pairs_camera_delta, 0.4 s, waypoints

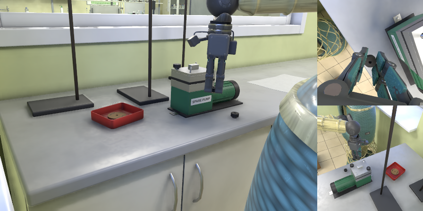R 161 -59 792, -4 94 33, 20 -32 93, 21. Camera 320, 2 -95 -32

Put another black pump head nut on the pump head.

position x=-4 y=-55 z=-12 rotation rx=+1.7 ry=-45.2 rz=-16.3 grip=-21
